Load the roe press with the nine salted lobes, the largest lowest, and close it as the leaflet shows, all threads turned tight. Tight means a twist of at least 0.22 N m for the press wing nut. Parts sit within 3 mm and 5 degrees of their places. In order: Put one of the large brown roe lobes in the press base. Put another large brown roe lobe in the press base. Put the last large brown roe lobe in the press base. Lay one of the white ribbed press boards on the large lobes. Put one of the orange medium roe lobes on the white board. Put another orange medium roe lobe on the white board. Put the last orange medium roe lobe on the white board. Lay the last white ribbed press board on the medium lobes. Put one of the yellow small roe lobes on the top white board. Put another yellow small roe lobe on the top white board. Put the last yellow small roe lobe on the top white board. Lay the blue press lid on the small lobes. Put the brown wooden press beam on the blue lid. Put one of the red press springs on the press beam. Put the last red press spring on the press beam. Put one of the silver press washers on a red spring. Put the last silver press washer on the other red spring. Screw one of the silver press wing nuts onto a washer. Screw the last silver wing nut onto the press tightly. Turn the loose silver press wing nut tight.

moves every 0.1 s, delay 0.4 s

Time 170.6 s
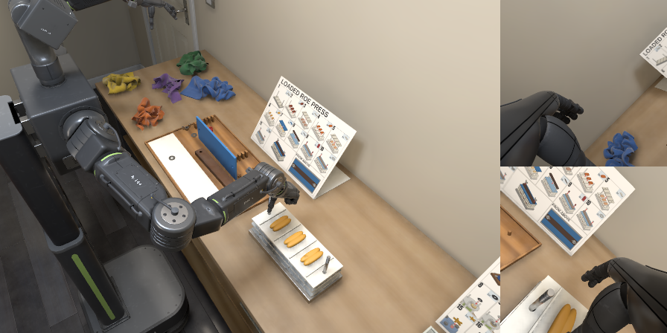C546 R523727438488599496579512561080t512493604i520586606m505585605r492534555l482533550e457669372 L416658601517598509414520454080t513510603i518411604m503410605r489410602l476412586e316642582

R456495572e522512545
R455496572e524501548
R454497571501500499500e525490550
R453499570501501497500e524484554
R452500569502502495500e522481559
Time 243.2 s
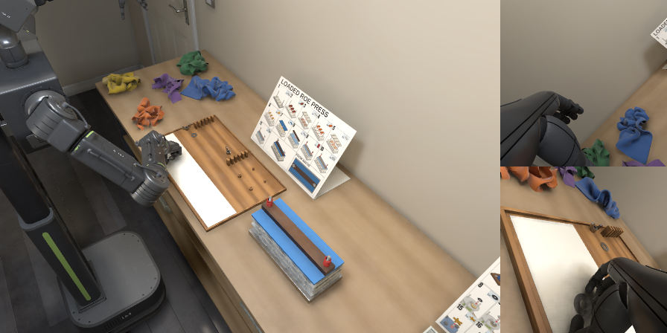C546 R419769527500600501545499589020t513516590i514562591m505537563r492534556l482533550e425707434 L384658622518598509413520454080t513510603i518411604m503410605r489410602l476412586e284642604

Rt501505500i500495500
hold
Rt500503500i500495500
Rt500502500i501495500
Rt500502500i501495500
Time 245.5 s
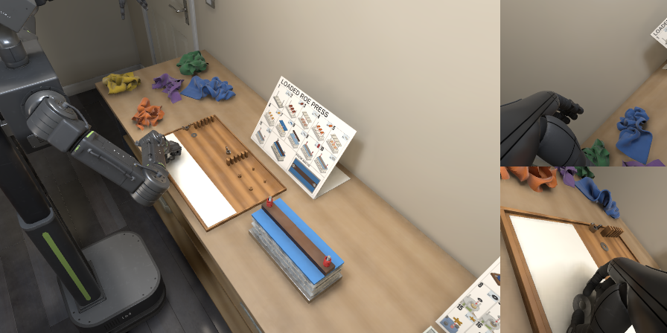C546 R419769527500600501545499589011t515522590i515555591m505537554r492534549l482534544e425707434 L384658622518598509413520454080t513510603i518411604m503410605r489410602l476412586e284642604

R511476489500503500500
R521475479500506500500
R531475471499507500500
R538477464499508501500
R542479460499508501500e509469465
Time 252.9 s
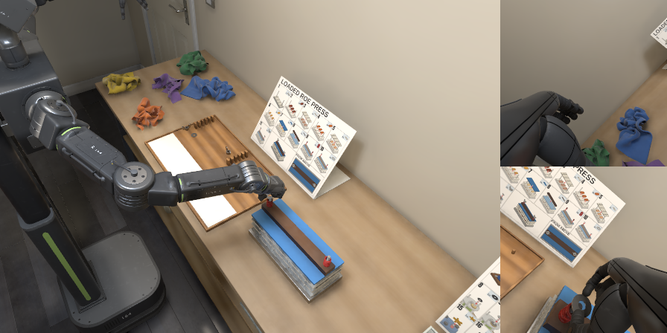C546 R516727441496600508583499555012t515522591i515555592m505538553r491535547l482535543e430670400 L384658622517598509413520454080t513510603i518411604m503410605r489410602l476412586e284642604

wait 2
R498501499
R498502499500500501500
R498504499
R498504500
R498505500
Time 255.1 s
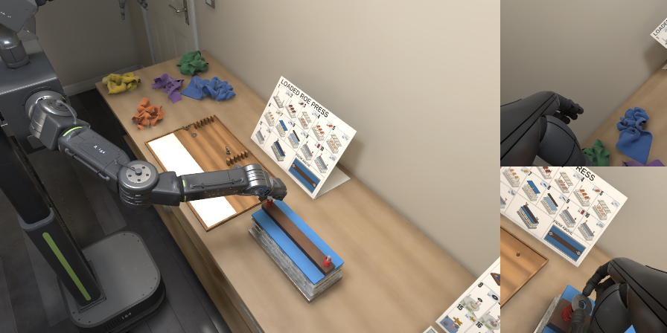C546 R516727441490599512583502555011t515522591i515555592m505538553r491535547l482535543e431671403 L384658622518598509413520454080t513510603i518411604m503410605r489410602l476412586e284642604

R499499500504500500500
R499501500509500501500
R499502499511500502500
R499502499
R499502499
R499503500
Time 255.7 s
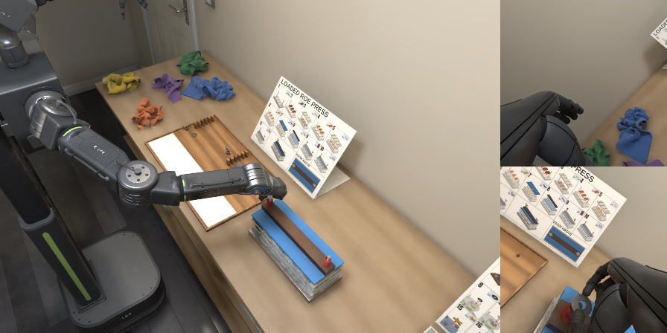C546 R516727441490599512583502555011t515522591i515555592m505538553r491535547l482535543e431671403 L384658622517598509413520454080t513510603i518411604m503410605r489410602l476412586e284642604

R499503500
R499504500
R499504500
R499505500
R499505500
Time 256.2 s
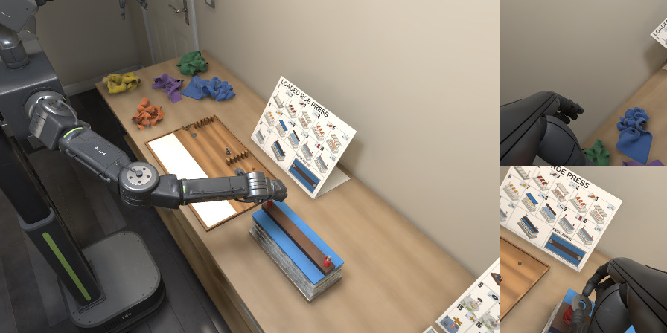C546 R516728441488597522583498555011t515522591i515555592m505538553r491535547l482535543e431673404 L384658622517598509413520454080t513510603i518411604m503410605r489410602l476412586e284642604

R498505500
hold
hold
hold
R499500499
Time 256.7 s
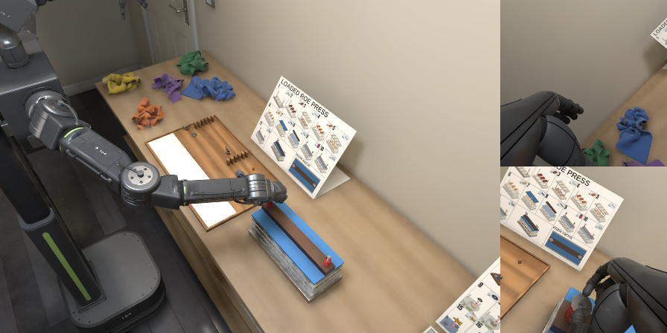C546 R516730441488597522583498555011t515522591i515555592m505538553r491535547l482535543e431674404 L384658622517598509413520454080t513510603i518411604m503410605r489410602l476412586e284642604

hold
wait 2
Rt499503499i500495498
R499498500t500501500i500498500
Rt500499500i500501500
R498497500t500498500i500502500
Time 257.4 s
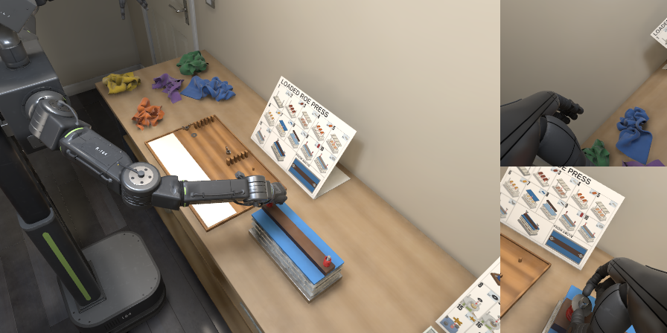C546 R516731441488597522583498555011t515522591i515555592m505538553r491535547l482535543e431674405 L384658622517598509413520454080t513510603i518411604m503410605r489410602l476412586e284642604

R498497500t500498500i500503500
R498494500t499495500i499506500m500499504r500499503l500499503
R497485502m500500505
R495477507m500500505r501498504l501498503
R485479525499500500500m500500505r500499505l501499504
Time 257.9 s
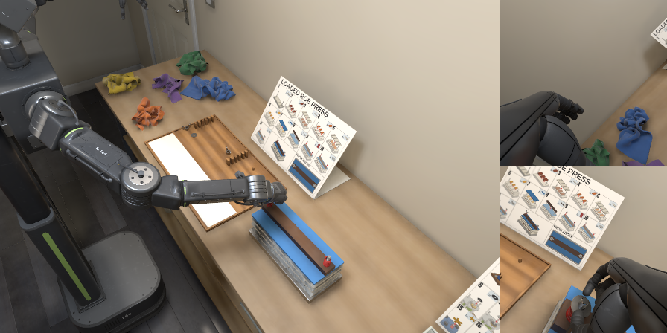C546 R516731441488597522583498555014t515521591i515557592m505538553r491535547l482535543e431674405 L384658622517598509413520454080t513510603i518411604m503410605r489410602l476412586e284642604

R473488545498500500500m500499504
R463501562498500500500
R458510569497500500500l500500501
R456516571r500500501l500500501
R456519571498500499500e507507512
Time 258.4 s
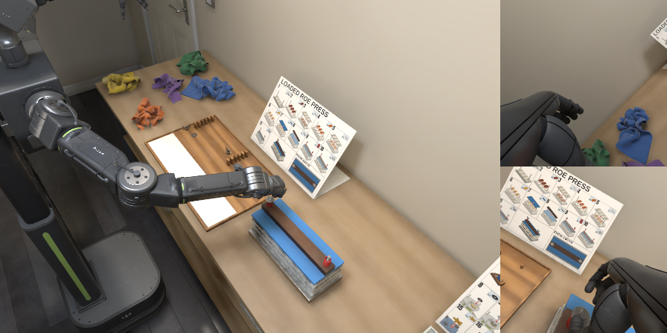C546 R514725445488597521583498555020t514517591i514562592m505537561r492533553l482532548e430671402 L384658622517598509413520454080t513510603i518411604m503410605r489410602l476412586e284642604

R456520571497499499500e510510518
R456521571497499499500
R456521570497500499500
R456521569497500499500
R455521569497500498500
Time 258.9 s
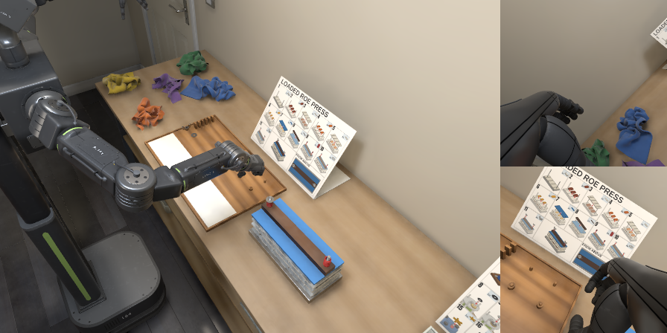C546 R498730472489598517584500555020t514516591i514562592m505536562r491533555l482533550e430671401 L384658622517598509413520454080t513510603i518411604m503410605r489410602l476412586e284642604

R455521569496500498500
R455522569496500497500e509529551
R455522568496500497500e507528557
R454522568497500497500
R454522568497500497500
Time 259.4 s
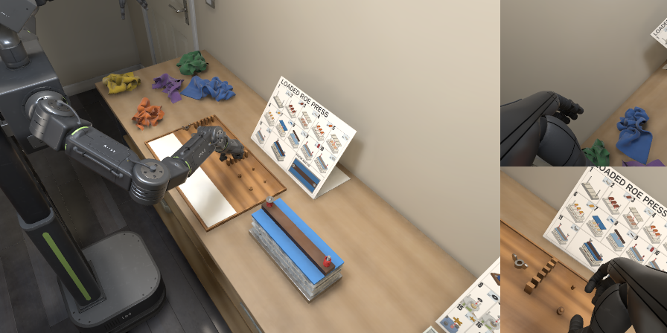C546 R481739500490599512583502555020t514516591i514562592m505536562r491533555l482533550e434679412 L384658622517598509413520454080t513510603i518411604m503410605r489410602l476412586e284642604

R453522567497500497500
R454522567497500497500
R454523566497500496500e484522571
R454525566497500496500e479518572
R455527563497500496500
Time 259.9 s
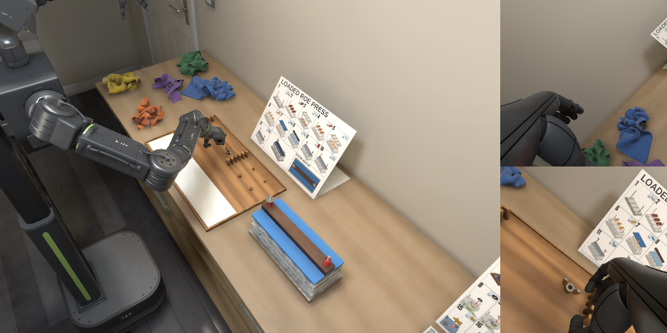C546 R463748527493600506583502555020t514516591i514562592m505536562r491533555l482533550e437690434 L384658622517598509413520454080t513510603i518411604m503410605r489410602l476412586e284642604

R457529558
R466529545498499497500
R476528530
R487520515
hold
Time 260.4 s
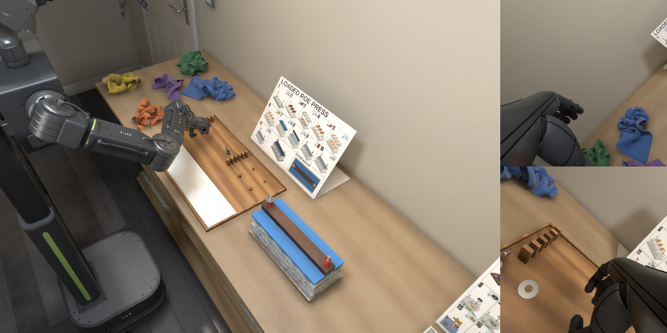C546 R446758554498600501584501555020t514516591i514562592m505536562r491533555l482533550e430700462 L384658623517598509413520454080t513510603i518411604m503410605r489410602l476412586e284642604

hold
hold
hold
hold
hold
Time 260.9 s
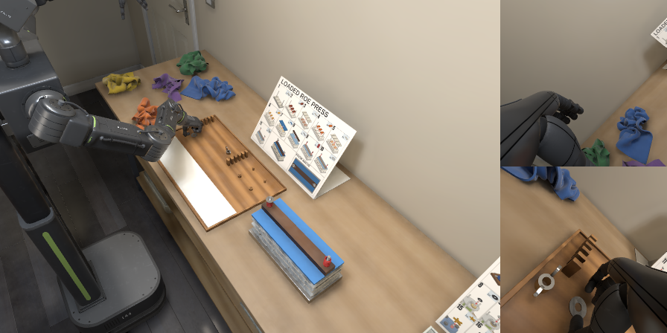C546 R438767564500600500583500556020t514516591i514562592m505536562r491533555l482533550e420704476 L384658622518598509413520454080t513510603i518411604m503410605r489410602l476412586e284642604

hold
R501500498
hold
hold
hold
R500500498
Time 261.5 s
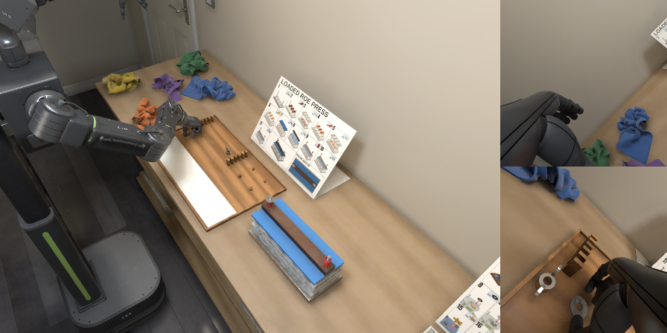C546 R438767564500600500583500556020t514516591i514562592m505536562r491533555l482533550e420704477 L384658623518598509413520454080t513510603i518411604m503410605r489410602l476412586e284642604

R500501498
hold
hold
R499500499
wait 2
R499500499
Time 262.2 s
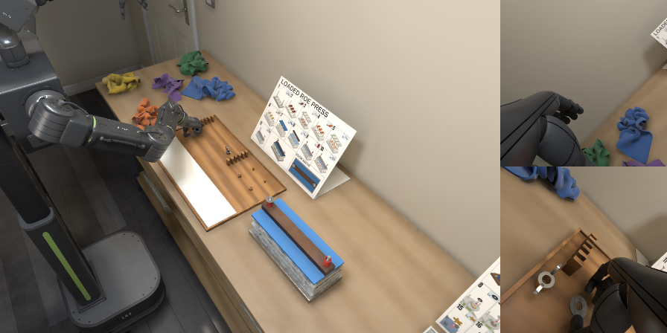C546 R438768564500600500583500556020t514516591i514562592m505536562r491533555l482533550e420704476 L384658622518598509413520454080t513510603i518411604m503410605r489410602l476412586e284642604

R499502499500501499500
R499503499
R499504499
R500504499
R500505499501500500500
R500504498
R500499498500500500500i500501500
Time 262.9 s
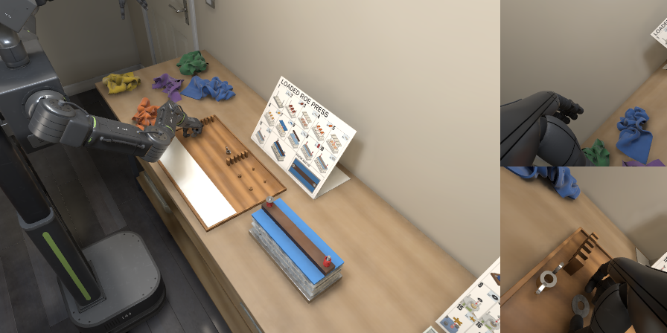C546 R438769564500600500583500555020t514516591i514562592m505536562r491533555l482533550e420704477 L384658622518598509413520454080t513510603i518411604m503410605r489410602l476412586e284642604

hold
hold
hold
hold
Ri500501501
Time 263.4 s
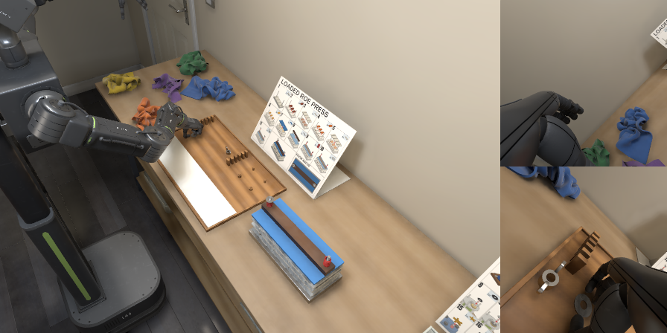C546 R438769564501600501583499555020t514517590i514562591m505536562r491533555l482533550e419705477 L384658622518598509413520454080t513510603i518411604m503410605r489410602l476412586e284642604

Rt500504500i500497501
Rt500505500i500495500
R499500499
Ri501495500
Rt501502500i501495500
Ri501495500
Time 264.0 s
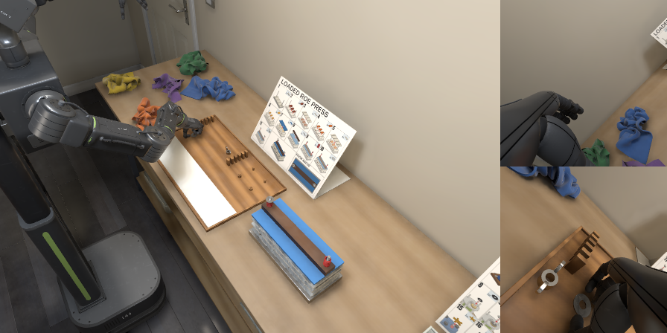C546 R438769564501600500583499555019t514517591i514562592m505536562r491533555l482533550e419705477 L384658622518598509413520454080t513510603i518411604m503410605r489410602l476412586e284642604

R500500498i500497500
R500501498t500501499i500498499
Rt500504498i501496498m500500498r500500498l501500498
Rm500500497
R500501499t500505498i501494498r500500497l501500498
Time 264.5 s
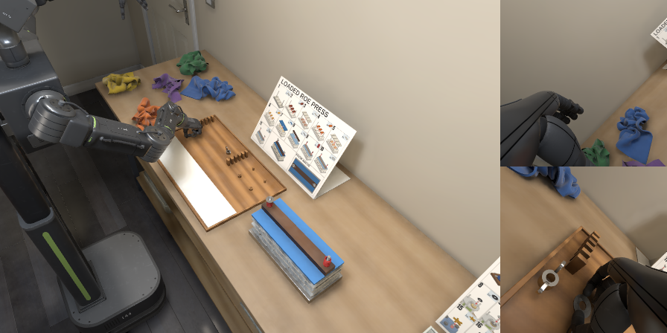C546 R438769564501600500583499555011t514522591i515555592m505536562r491533555l482533550e419705477 L384658622518598509413520454080t513510603i518411604m503410605r489410602l476412586e284642604

Rm500500497l500500498
Rr500500498
Rm500500497r500500498l500500498
hold
Rm500500497r500500498l501501498
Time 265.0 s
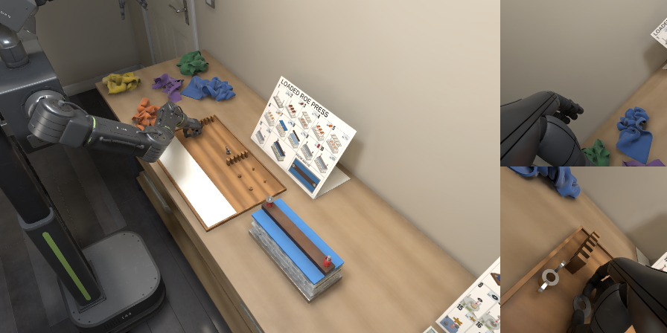C546 R438769564501600500583499555011t515522591i515555591m505536559r491533553l483533547e419705477 L384658622518598509413520454080t513510603i518411604m503410605r489410602l476412586e284642604

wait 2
R500497498m500501499r500501499l500501499
R500492498
R500488498
R499484499
R496481496r500501499l500501499
R492476494
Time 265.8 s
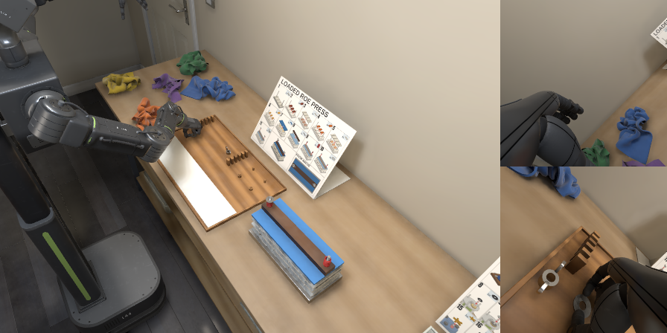C546 R438769564501600500583499555011t514522591i515555592m505537554r492534549l482534544e419705477 L384658622518598509413520454080t513510603i518411604m503410605r489410602l476412586e284642604

R485471489
R480467486
R479468485
R482472486e509495491
R488481490500500500500
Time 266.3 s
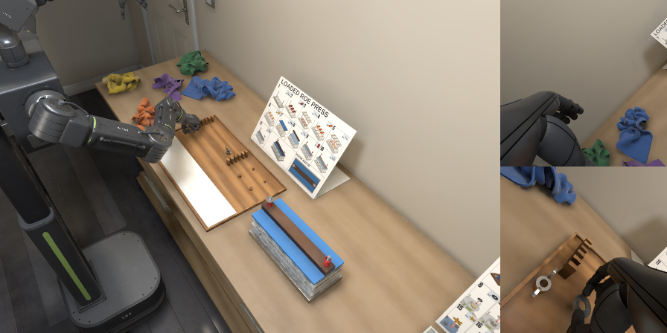C546 R437762563501600500583499555011t514522591i515555592m505537553r492535548l482535543e421704475 L384658622518598509413520454080t513510603i518411604m503410605r489410602l476412586e284642604

hold
hold
hold
hold
hold
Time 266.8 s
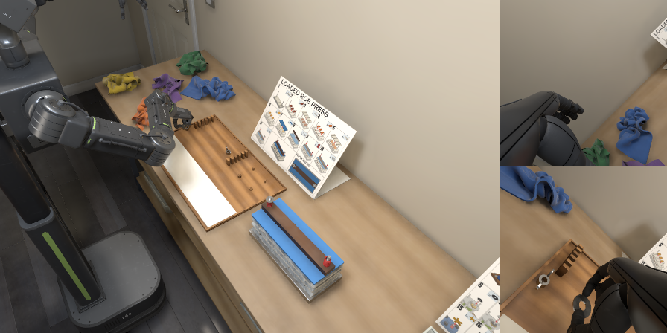C546 R430752558501600501583499555011t514522591i515555592m505537553r492535548l482535543e425703470 L384658622518598509413520454080t513510603i518411604m503410605r489410602l476412586e284642604

B502496500
B507486500
B515471500
B521460500
B524454500
B522457500
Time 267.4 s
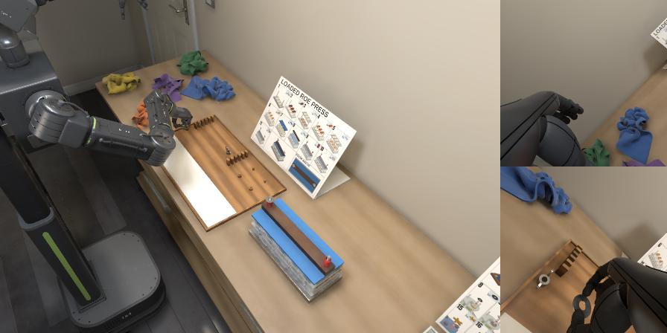C546 R430751558501600500583499555011t514522591i515555592m505537553r492535548l482535543e426702470 L384658622518598509413520454080t513510603i518411604m503410605r489410602l476412586e284642604

B517466501
B510481501
B503494506
B500501520
B499501539
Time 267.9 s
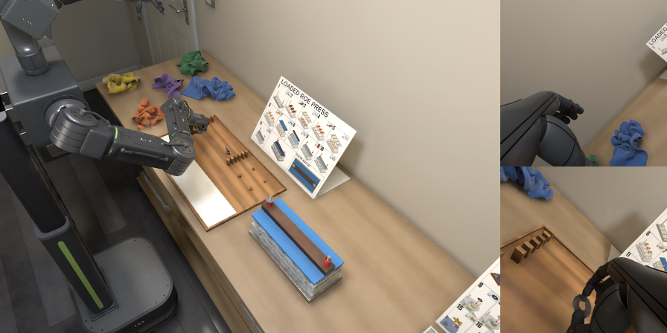C546 R450752547500600501583499555011t514522591i515555592m505537553r492535548l482535543e444702459 L405658611517598509413519454080t513510603i518411604m503410605r489410602l476412586e304642594

B500500554
B500500561
B500500561
B500500552
B500500537
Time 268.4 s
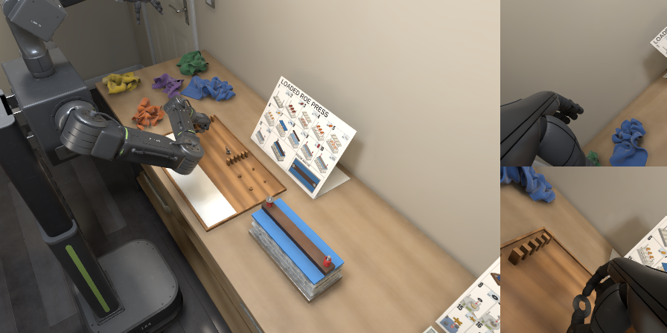C546 R448751551501600500580499560011t514522591i515555592m505537553r492535548l482535543e449702462 L398658613517598510416520449080t513510603i518411604m503410605r489410602l476412586e300642588

B500500517
hold
hold
hold
hold
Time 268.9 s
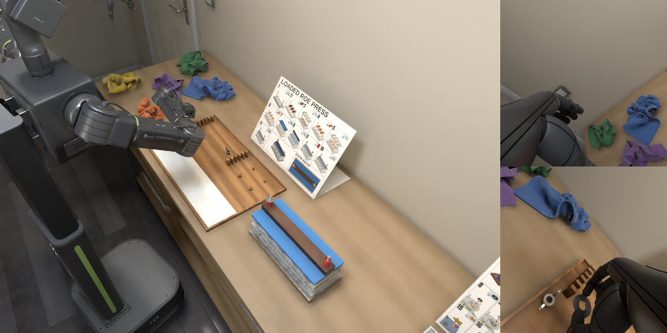C546 R431751568501600500568499574011t514522591i515555592m505537553r492535548l482535543e448702482 L371658619515598513427520434080t513510603i518411604m503410605r489410602l476412586e279642577

hold
R509496493
R521493485
R535491475501502501500
R541490467501504502500
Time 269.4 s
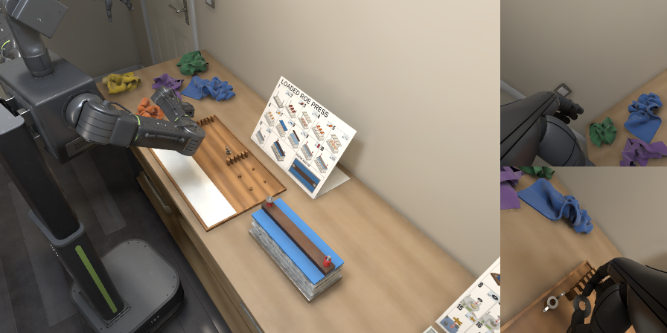C546 R431751569501600501567499574011t514522591i515555592m505537553r492535548l482535543e448702482 L371658619515598513428520434080t513510603i518411604m503410605r489410602l476412586e278642577

R544490461501507503500e527492460
R544490458501508503500e526490458
R544491457501509502500e524489457
R544491456500510502500e521489456
R543492455500511502500e518488456
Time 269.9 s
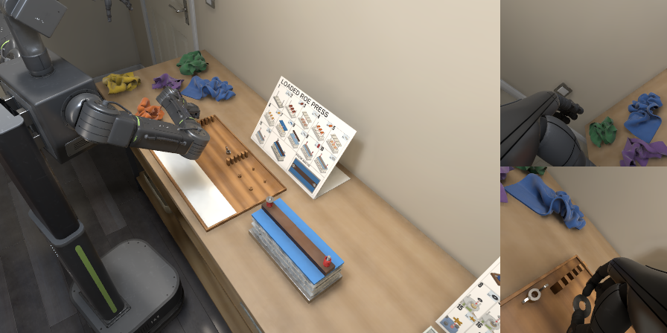C546 R439749563500600501568499573011t514522591i515555592m505537553r492535548l482535543e454701475 L370658619515598513428520434080t513510603i518411604m503410605r489410602l476412586e278642577

R543492454500511503500
R541492453500512503500
R541492453500512502500
R540492452500513502500
R539492452499513502500
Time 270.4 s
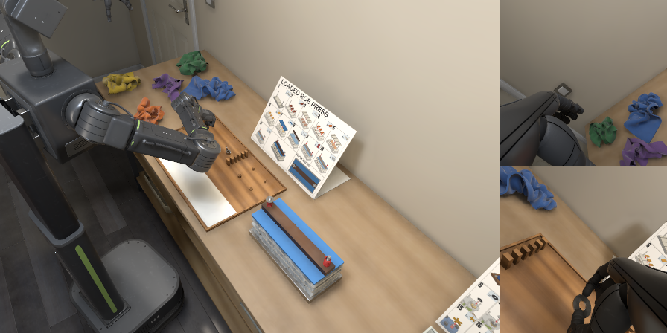C546 R456745546497600503577501564011t514522591i515555592m505537553r492535548l482535543e463697457 L370658619515598513428520434080t513510603i518411604m503410605r489410602l476412586e278642577

R539491452499514502500e507479460
R538492451499515502500
R538491451499515502500
R537492450499515502500t499504498r500501499
R537491450499515502500
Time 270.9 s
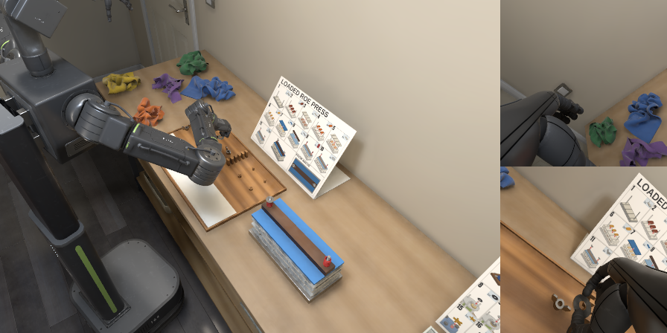C546 R472742528494600504586503550011t514522591i515555592m505537553r492535548l482535543e468692439 L370658619515598513428520434080t513510603i518411604m503410605r489410602l476412586e278642577

R536491450499516502500
R536491450499516501500
R535491449499516501500
R534491449498515501500
R534491448498515501500
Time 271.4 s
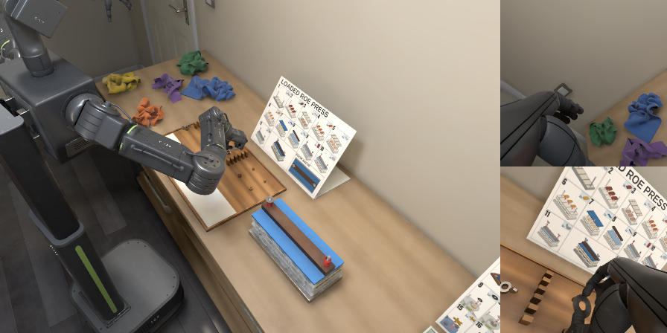C546 R488739509492600504595506532011t514522591i515555592m505537553r492536547l482535543e469683424 L370658619515598513428520434080t513510603i518411604m503410605r489410602l476412586e278642577

R533490449498515501500
R533490448498515501500
R532490448499514500500
R532490448499513500500
R531490447499513500500
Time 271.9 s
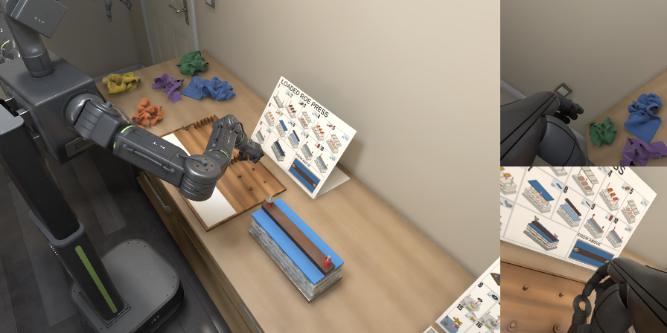C546 R502736489491599505599509511011t514522591i515555592m505537553r492536547l482535543e467674411 L370658619515598513428520434080t513510603i518411604m503410605r489410602l476412586e278642577

R531490447498513500500
R530490447498512500500
R530490447498512499500
R529490446498511499500
R528490446498511499500
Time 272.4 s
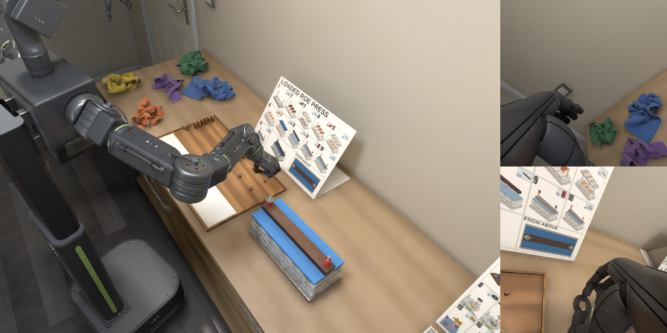C546 R515733469491599505599510492011t514522591i515555592m505537553r492536547l482535543e464665402 L370658619515598513428520434080t513510603i518411604m503410605r489410602l476412586e278642577

R528490445498510499500
R527490446498510498500
R527490446498509498500
R526491445498509498500
R526491445498508498500
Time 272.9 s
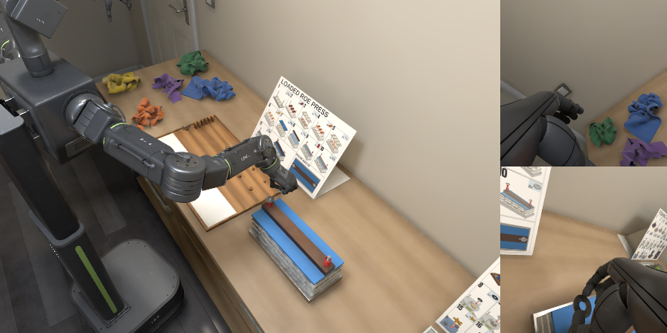C546 R527729448492600504596509475011t514522591i515555592m505537553r492536547l482535543e461658397 L370658619515598513428520434080t513510603i518411604m503410605r489410602l476412586e278642577

R525491444499508497500
R524491444499506497500t501504499
R524492444499504497500
R523493443498503497500
R522494443498502497500
